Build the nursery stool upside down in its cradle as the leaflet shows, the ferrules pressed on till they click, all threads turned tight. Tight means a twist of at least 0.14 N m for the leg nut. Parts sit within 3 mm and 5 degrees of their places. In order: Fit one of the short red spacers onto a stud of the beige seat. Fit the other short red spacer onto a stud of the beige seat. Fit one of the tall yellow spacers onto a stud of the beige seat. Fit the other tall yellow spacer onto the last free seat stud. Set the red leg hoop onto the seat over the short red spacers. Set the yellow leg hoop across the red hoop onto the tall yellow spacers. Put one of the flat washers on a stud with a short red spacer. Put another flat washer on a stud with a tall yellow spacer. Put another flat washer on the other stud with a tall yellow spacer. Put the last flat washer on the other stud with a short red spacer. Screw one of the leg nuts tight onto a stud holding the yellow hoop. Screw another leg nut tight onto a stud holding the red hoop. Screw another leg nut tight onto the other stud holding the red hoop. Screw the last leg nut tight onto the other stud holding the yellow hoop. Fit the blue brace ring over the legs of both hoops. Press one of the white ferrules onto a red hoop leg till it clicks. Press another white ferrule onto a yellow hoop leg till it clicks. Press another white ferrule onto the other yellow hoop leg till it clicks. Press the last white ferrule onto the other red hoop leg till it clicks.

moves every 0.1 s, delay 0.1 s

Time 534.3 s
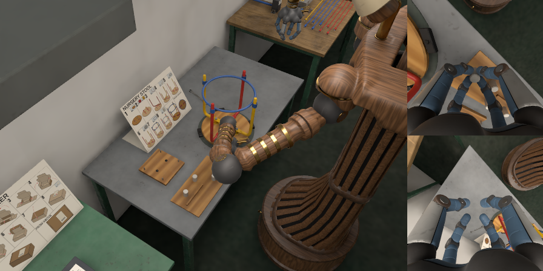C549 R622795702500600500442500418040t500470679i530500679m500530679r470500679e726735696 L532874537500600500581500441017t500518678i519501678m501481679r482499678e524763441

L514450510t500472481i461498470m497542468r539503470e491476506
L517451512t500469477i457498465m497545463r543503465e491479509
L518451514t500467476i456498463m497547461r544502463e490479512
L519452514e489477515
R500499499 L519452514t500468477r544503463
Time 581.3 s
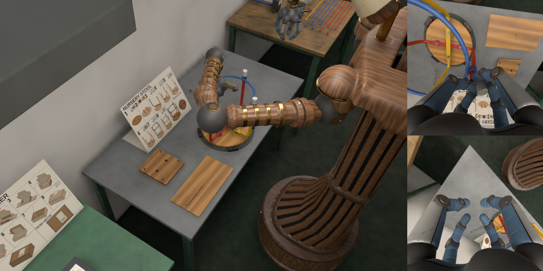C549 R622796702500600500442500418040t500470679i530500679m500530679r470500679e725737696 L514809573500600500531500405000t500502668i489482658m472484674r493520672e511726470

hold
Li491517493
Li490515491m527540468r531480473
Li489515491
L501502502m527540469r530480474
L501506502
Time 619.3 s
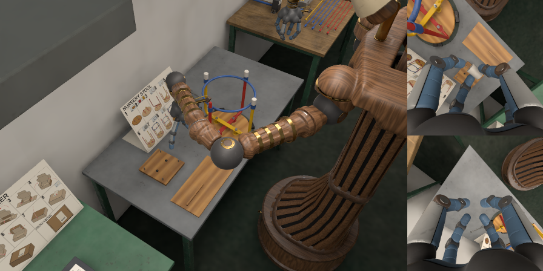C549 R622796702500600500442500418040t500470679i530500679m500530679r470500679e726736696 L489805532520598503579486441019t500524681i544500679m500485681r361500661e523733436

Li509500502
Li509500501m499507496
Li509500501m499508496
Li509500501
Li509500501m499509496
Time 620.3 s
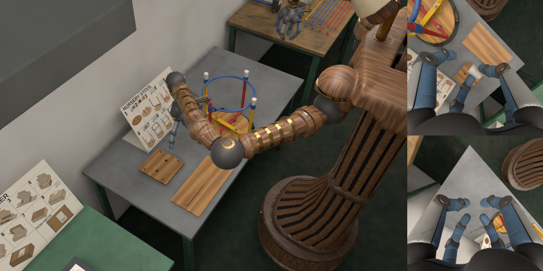C549 R622795702500600500442500418040t500470679i530500679m500530679r470500679e726736696 L489805532520598503579486441019t500524682i571500682m500486680r361500661e523733436

L501498501500502502500
L501497502501504504500
L502495503501506506500
L503494504502508508500
L503493506503510510500
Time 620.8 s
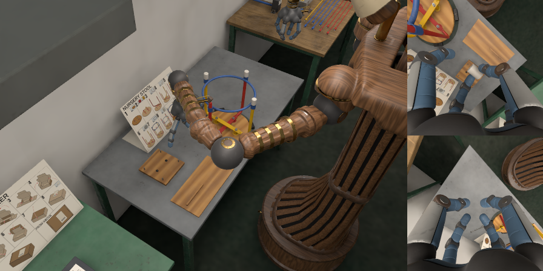C549 R622796702500600500442500418040t500470679i530500679m500530679r470500679e726736696 L489804533514599503576491436019t500524682i574500682m500486680r361500661e523732435

L503492507503511512500
L504492508503512513500
L504492507503512512500e503492496
L504492507503512512500
L504493507503512512500
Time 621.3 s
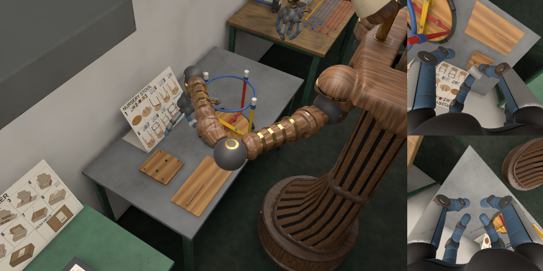C549 R622795702500600500442500418040t500470679i530500679m500530679r470500679e726736696 L489800537494600507561510421019t500524682i574500682m500486680r361500661e525729432

L504493507503512512500
L504493507504512512500
L504494507504512512500
L505495507503511513500
L505496507503511513500
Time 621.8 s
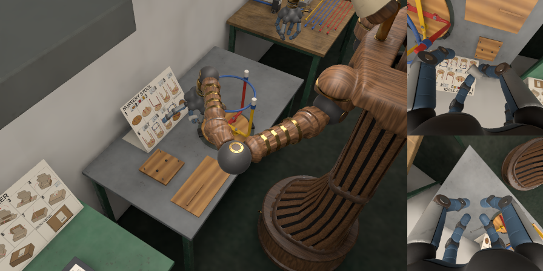C549 R622796702500600500442500418040t500470679i530500679m500530679r470500679e726736696 L490796542473595517536526411019t500524682i574500682m500486680r361500661e528728427

L505496507503512512500e506504490
L506496507503512512500e506504491
L506496508504512512500e507506490
L506497507504512512500
L506497507503512512500
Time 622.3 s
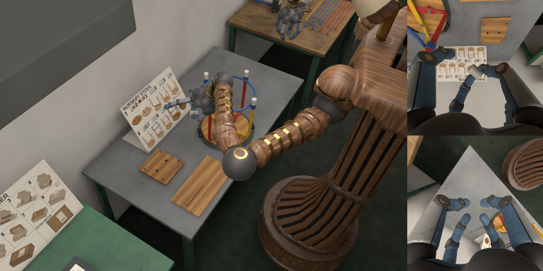C549 R622796702500600500442500418040t500470679i530500679m500530679r470500679e726736696 L492794547457585530507537407019t500524682i574500682m501486680r361500661e532730422

L507498508503512512500
L507499507503512512500
L507499507504512513500
L508500508504512513500
L508500508503512512500
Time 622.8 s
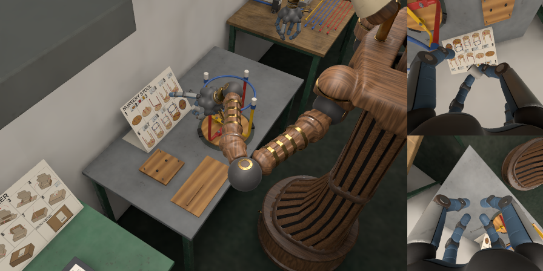C549 R622796702500600500442500418040t500470679i530500679m500530679r470500679e726736696 L495793553447571546477540411019t500524682i574500682m501486680r361500661e537737416

L508501508503512512500
L508501507504512512500
L509501508504512512500
L509502508503512512500
L509503508503512512500e512517492
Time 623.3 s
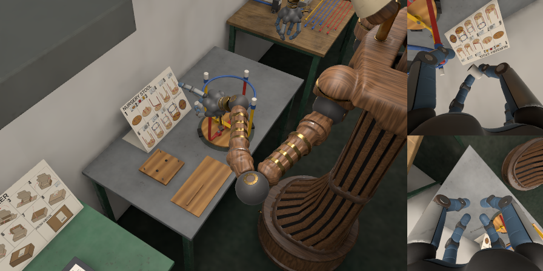C549 R622795702500600500442500418040t500470679i530500679m500530679r470500679e726736696 L499793558444555562448535422019t500524682i574500682m501486680r361500661e543747410

L509503508504512512500e513517492
L509504508504512512500e513519493
L509504508503512512500e512520494
L510503509503512512500e511519496
L510504508504512512500e511518497
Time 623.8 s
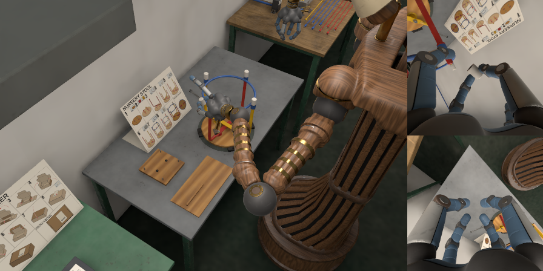C549 R622796702500600500442500418040t500470679i530500679m500530679r470500679e726736696 L504794564450539577425524439019t500524682i574500682m501486680r361500661e550757406

L510505508504512512500e510518498
L509505509503512512500e508518499
L509504509503512512500e506516501
L509505508503511511500e505515502
L509504507503510509500e503512503
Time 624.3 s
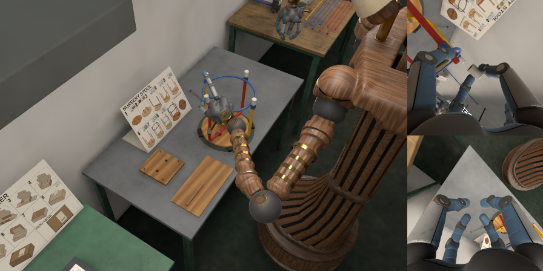C549 R622795702500600500442500418040t500470679i530500679m500530679r470500679e726736696 L510796570461523589409506459019t500524682i574500682m501486680r361500661e555767405

L507503505502508507500e501509503
L505502504501506506500
L504501503501505505500i509500500m499502499
L503501503501504503500m499504498
L502501502501502501500i509497500m498506497
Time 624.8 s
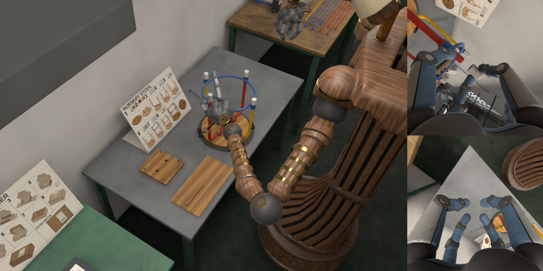C549 R622795702500600500442500418040t500470679i530500679m500530679r470500679e725736696 L513798573472516595404494472019t500524682i573501682m500486680r361500661e557771406

Li509496500m499508496
Li509494500
hold
hold
L502501498
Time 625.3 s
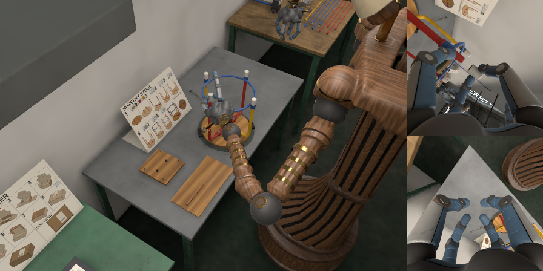C549 R622795702500600500442500418040t500470679i530500679m500530679r470500679e725736696 L514798573473516595404492474019t500524681i572501682m499485680r361500661e556771406

L503501495
L503500492i509501499m501503498
L503499491i509504499m502506497
L502499494501500500500i509503499m502508496
Li509501499m501508496
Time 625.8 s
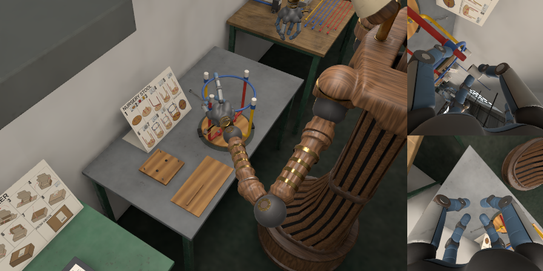C549 R622796703500600500442500418040t500470679i530500679m500530679r470500679e726736696 L515798570473515595404493474019t500524681i582500681m501485680r361500661e560771404

Li509499499m499508496
Li509499498m497508496
Li508500499m496508496
Li509500498m496508496
Li509500498m498508496
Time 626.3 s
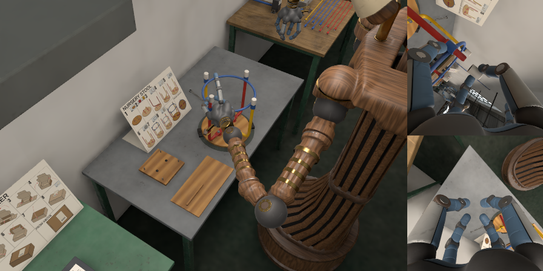C549 R622796702500600500442500418040t500470679i530500679m500530679r470500679e726736696 L515798570473515595404493474019t500524681i595500680m499485680r361500661e560772403

Li509500497m500508496
Li509500497m503508496
Li509500497m506508496
Li509500497m506508496
Li509500497m504508496
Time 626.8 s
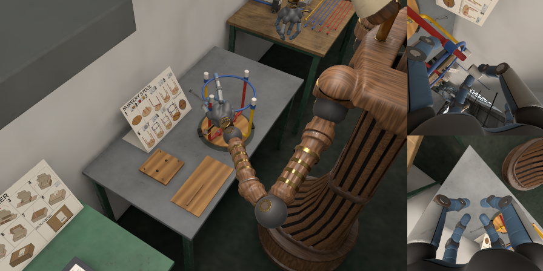C549 R622795702500600500442500418040t500470679i530500679m500530679r470500679e726736696 L515798570473515595404493474019t500524681i609500676m502485680r361500661e560772403

Li509500496m500508496
hold
hold
Li507500496m494504498
Li509500496m494505498
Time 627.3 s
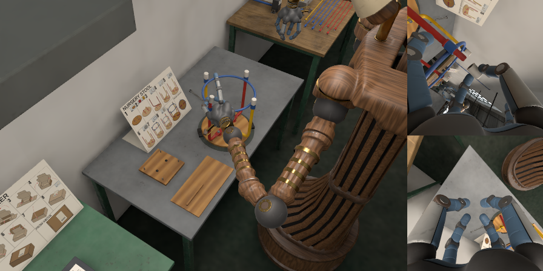C549 R622795702500600500442500418040t500470679i530500679m500530679r470500679e726736696 L515798570473515595404493474019t500524681i619500671m504486680r361500661e560772403

Li509500495m494507497
Li508500495m495507496
Li507500496m498508496
Li504500498m501509496
Li503500499m506508496
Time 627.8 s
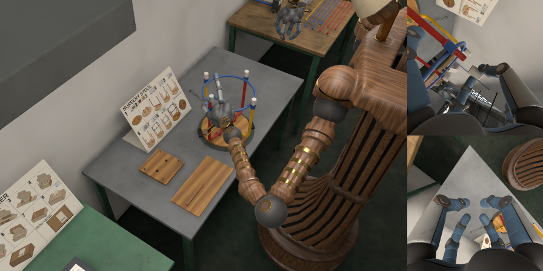C549 R622795702500600500442500418040t500470679i530500679m500530679r470500679e726736696 L515798570473515595404493474019t500524681i632500664m496486680r361500661e560772403

Li503500499m506509496
hold
hold
L500501502
L499504505
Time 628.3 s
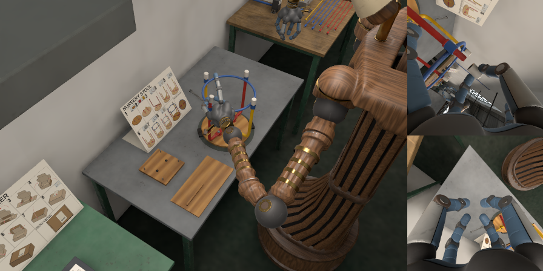C549 R622795702500600500442500418040t500470679i530500679m500530679r470500679e726736696 L515798570473515595404493474018t500524682i636500663m503486680r361500661e560772403

L498506506
L499506506
L500505504
L500504501
L500502500
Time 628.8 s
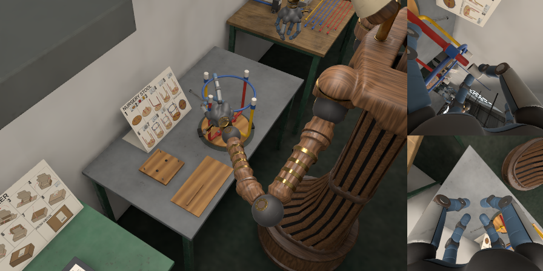C549 R622796702500600500442500418040t500470679i530500679m500530679r470500679e726736696 L514802574473515595404493474018t500524682i636500663m503486680r361500661e558775406

hold
hold
L501500500
L502500501
L502501501
L501501500
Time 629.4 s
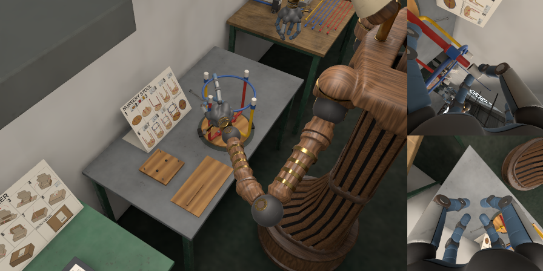C549 R622796702500600500442500418040t500470679i530500679m500530679r470500679e726736696 L514802574473515595404493474018t500524682i636500663m503486680r361500661e558776407

L501502499
L501503499
L500503499
hold
L501500498
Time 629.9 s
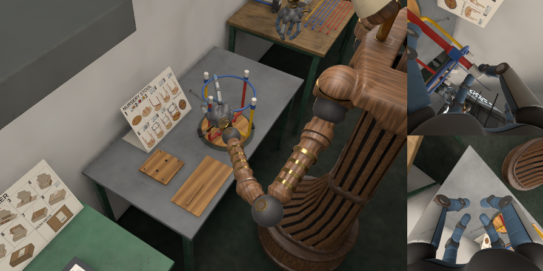C549 R622795702500600500442500418040t500470679i530500679m500530679r470500679e726736696 L514804574473515595404493474018t500524682i636500663m503486680r361500661e559778407

hold
L501500499
hold
hold
hold
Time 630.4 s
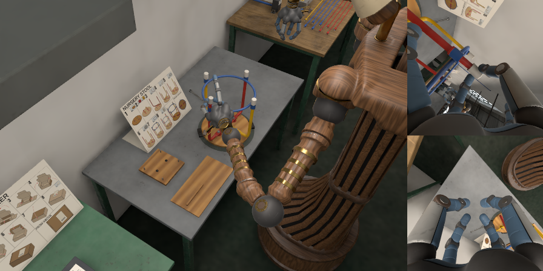C549 R622795702500600500442500418040t500470679i530500679m500530679r470500679e726736696 L514804574473515595404493474018t500524682i636500663m502486680r361500661e559778407

L500499499501500498500
L499499499502500496500
L499500499502500495500
L500500498502500495500
L500501498502500496500
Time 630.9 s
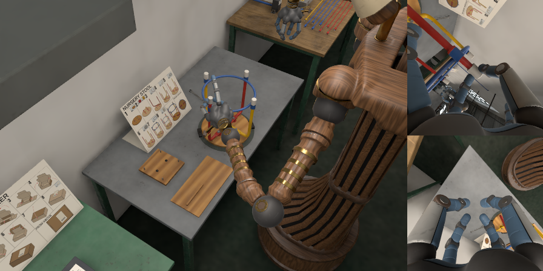C549 R622796702500600500442500418040t500470679i530500679m500530679r470500679e726736696 L514804574474514596403499474018t500524682i636500663m502486680r361500661e559778407

L500502499502500497500
L500502499
L501502499500500500500
L501503500
L501503500
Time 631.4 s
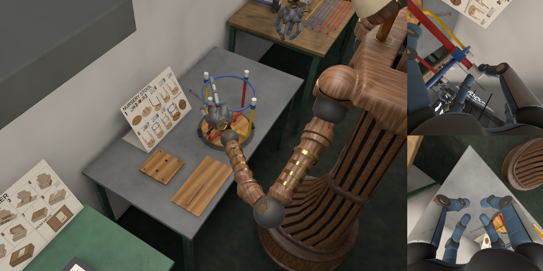C549 R622795702500600500442500418040t500470679i530500679m500530679r470500679e726736696 L513805574475513596404504474019t500524682i636500663m502486680r361500661e560780407

L501501499
hold
hold
L501501499
L501503499
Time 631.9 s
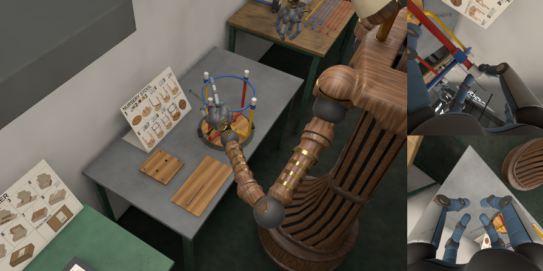C549 R622796702500600500442500418040t500470679i530500679m500530679r470500679e726736696 L513806574475513596404504474018t500524682i636500663m502486680r361500661e561781408

L501505499
L501505499
L501504499
L500504499
hold
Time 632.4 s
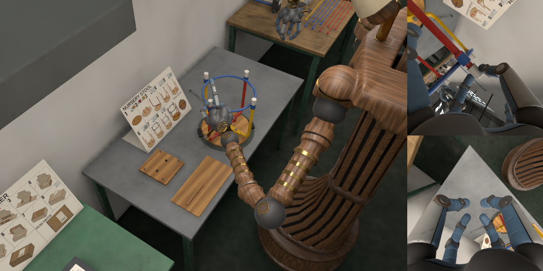C549 R622795702500600500442500418040t500470679i530500679m500530679r470500679e726736696 L514809574475513596403504474018t500524682i636500663m503486680r361500661e562782408

hold
hold
Lt500505499i504500497m500496500
hold
Lt500505499i503500498
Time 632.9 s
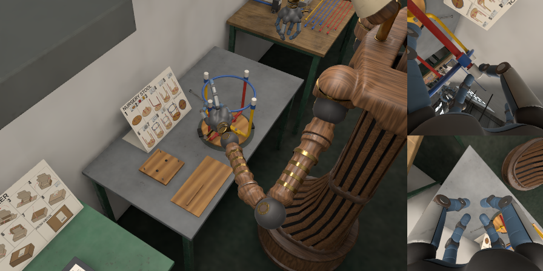C549 R622796702500600500442500418040t500470679i530500679m500530679r470500679e726736696 L514810574475513596403504474022t500527681i637500662m503485680r361500661e562783408

Lt500505499i503500498m500496500
Lt500505499i502500499m499496500
Lt500506499m498496500
Lt500503499m498496500
Lm499496500
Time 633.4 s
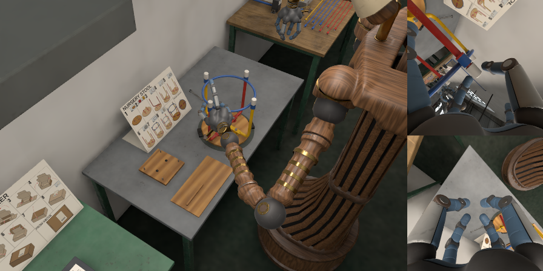C549 R622796702500600500442500418040t500470679i530500679m500530679r470500679e726736696 L513810574475513596404504474036t500535679i640500661m501479680r361500661e562783408

Lm499496500
Lm499496500
Lm500496500
Lm500496500
Lm500491499
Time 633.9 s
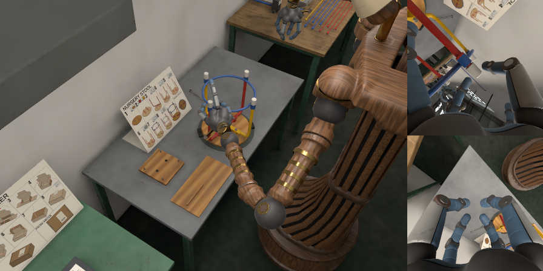C549 R622796702500600500442500418040t500470679i530500679m500530679r470500679e726736696 L513810574475513596404504474042t500535679i640500661m500474680r361500661e562783408

hold
hold
hold
Le502504501
hold
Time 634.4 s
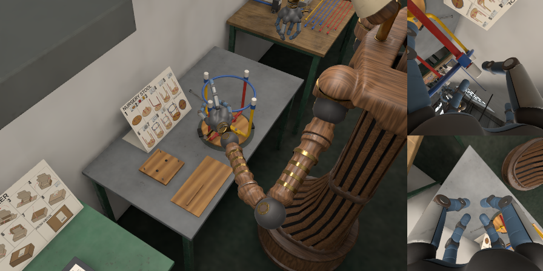C549 R622795702500600500442500418040t500470679i530500679m500530679r470500679e726736696 L513810574475513596403504474050t500535679i640500661m500466679r361500661e562783408

hold
hold
Le502505501
hold
L502499497t500497500i471500517m500502500r530500517
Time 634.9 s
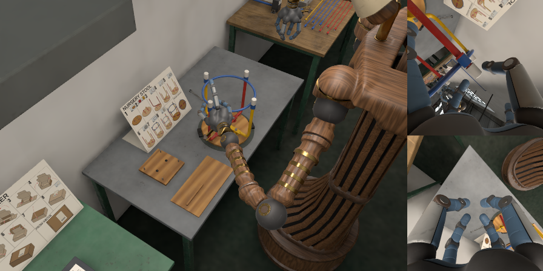C549 R622796702500600500442500418040t500470679i530500679m500530679r470500679e726736696 L513810574475513596404504474050t500535679i640500661m500465679r361500661e563785408

L504497488498499499500t500495500i461500518m500504500r538500517
L506494478495498497500t500496500i463500514r537500514e509482484
L506490477492496494500i478500505r522500505e506475483
L504488480490495493500i485500501r515500501e499471487
L502487484489495492500i487500500r512500500e492469491
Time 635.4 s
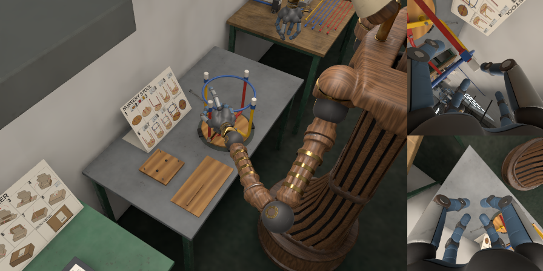C549 R622795702500600500442500418040t500470679i530500679m500530679r470500679e726736696 L515807566471524593405507469042t500531679i597500679m500469679r404500679e567778402

L501486488488495492500i488500500r512500500
L500485491488495492500i487500500r512500500
L499484493488495492500i487500500r512500500
L499483496488495492500i488500500r512500500
L499483499488494492500i488500500r512500500
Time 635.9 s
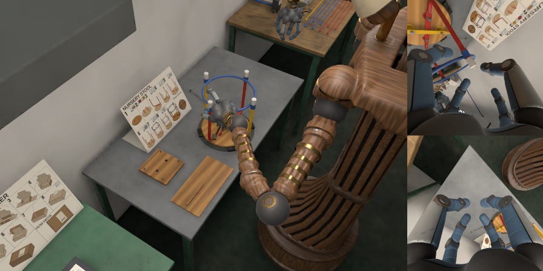C549 R622796702500600500442500418040t500470679i530500679m500530679r470500679e725736696 L515800560468548582411514457042t500531679i577500679m500469679r423500679e560760400

L498484501488494492500i488500500r512500500
L497486503488495492500i488500500r512500500
L496487505488495492500i488500500r512500500
L497487507489495493500i488500500r512500500
L498488508489495493500i488500500r512500500
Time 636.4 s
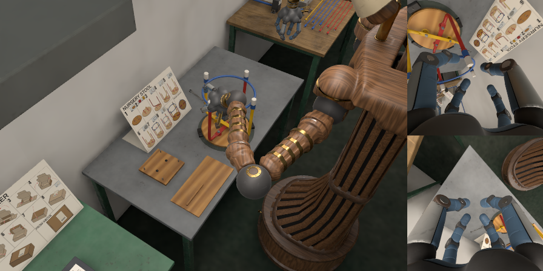C549 R622796702500600500442500418040t500470679i530500679m500530679r470500679e725736696 L513793561470570565419516444042t500531679i559500679m500469679r441500679e542736410

L497489509488494492500i488500500r512500500
L497491510488494492500i488500500r512500500
L498493511488495492500i488500500r512500500
L498495512488495492500i488500500r512500500
L498497512488495492500i488500500r512500500
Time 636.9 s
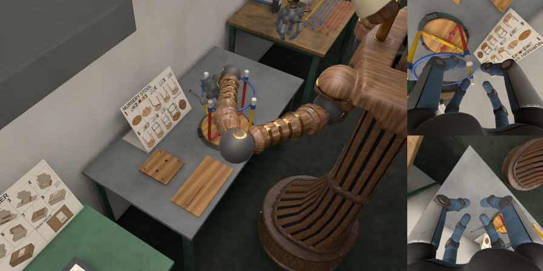C549 R622796702500600500442500418040t500470679i530500679m500530679r470500679e726736696 L512789566476587544428514433042t500531679i541500679m500469679r459500679e528715429

L499499512488495492500t500492497i491500496m500511496r509500496
L499500512488494492500t500500501i498500500m500500501r502500500
L499502511488494492500t500502501i499500501m500498501r501500501e483498543
L499505511488495492500e484503542
L500507510488495492500
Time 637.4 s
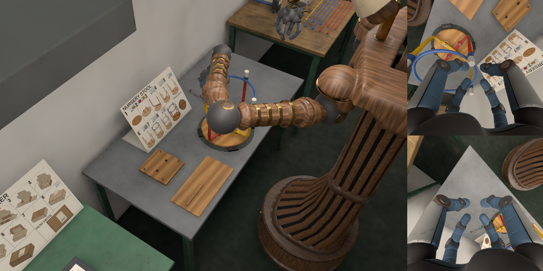C549 R622796703500600500442500418040t500470679i530500679m500530679r470500679e726736696 L511791573489598519438508422040t500530679i532500679m500470679r468500679e517708456

L500508509488495492500
L500510507489495493500
L501512506491496494500
L501513503495497497500
L500513501
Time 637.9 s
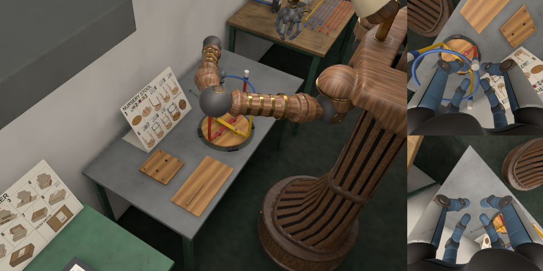C549 R622796703500600500442500418040t500470679i530500679m500530679r470500679e726736696 L512796577500600501445501416042t500531679i531500679m500470679r469500679e513709472

L501508499
hold
hold
hold
L500508499e499503504
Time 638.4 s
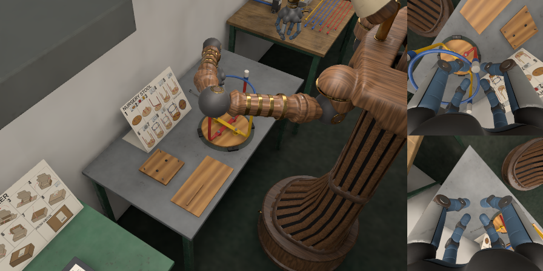C549 R622796703500600500442500418040t500470679i530500679m500530679r470500679e726736696 L512799577500600500446500416042t500531679i531500679m500470679r469500679e512711474

L499517499e498507505
L499520499
L499518499
L500515498
L501511498
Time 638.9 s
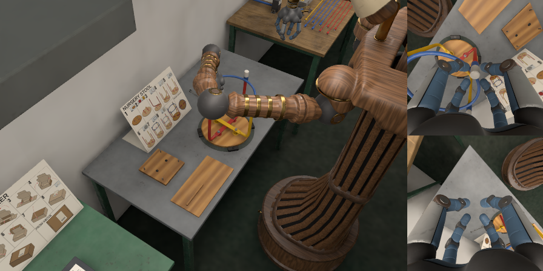C549 R622796703500600500442500418040t500470679i530500679m500530679r470500679e726736696 L511808577500600500446500416042t500531679i531500679m500470679r469500679e511714475

L501505498
hold
hold
hold
Lt500497500i497500500m500503500r503500500
Lt500494500i495500500m500505500r506500500
